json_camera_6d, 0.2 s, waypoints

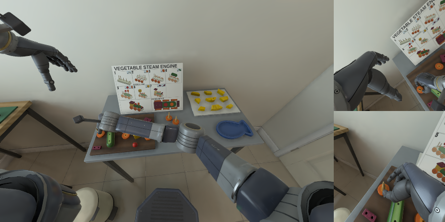R -357 96 594, -50 67 54, -28 -72 63, 13, tips 15 27 125, 15 67 126, 6 43 74, -10 41 66, -22 39 59. L -370 -120 397, 0 66 75, -3 75 -66, 96, tips 15 12 123, 21 -106 124, 4 -106 125, -13 -107 122, -28 -104 102. Base. Camera 578, 0 -66 -75
{"right": {"position": [-0.357, 0.096, 0.594], "rotation": [-0.818, -0.166, -0.551, -0.279, -0.722, 0.633], "gripper": 0.013, "thumb": [0.015, 0.027, 0.125], "index": [0.015, 0.067, 0.126], "middle": [0.006, 0.043, 0.074], "ring": [-0.010, 0.041, 0.066], "little": [-0.022, 0.039, 0.059]}, "left": {"position": [-0.370, -0.120, 0.397], "rotation": [0.999, 0.026, -0.021, -0.033, 0.749, -0.661], "gripper": 0.096, "thumb": [0.015, 0.012, 0.123], "index": [0.021, -0.106, 0.124], "middle": [0.004, -0.106, 0.125], "ring": [-0.013, -0.107, 0.122], "little": [-0.028, -0.104, 0.102]}, "base": [0.000, 0.000, 0.000]}

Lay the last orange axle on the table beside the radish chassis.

{"right": {"position": [-0.366, 0.108, 0.604], "rotation": [-0.818, -0.167, -0.551, -0.278, -0.723, 0.632], "gripper": 0.011, "thumb": [0.015, 0.028, 0.125], "index": [0.015, 0.065, 0.125], "middle": [0.006, 0.043, 0.074], "ring": [-0.010, 0.040, 0.065], "little": [-0.022, 0.039, 0.059]}, "left": {"position": [-0.370, -0.120, 0.397], "rotation": [0.999, 0.026, -0.021, -0.033, 0.750, -0.660], "gripper": 0.096, "thumb": [0.015, 0.012, 0.123], "index": [0.021, -0.106, 0.124], "middle": [0.004, -0.106, 0.125], "ring": [-0.013, -0.107, 0.122], "little": [-0.028, -0.104, 0.102]}, "base": [0.000, 0.000, 0.000]}
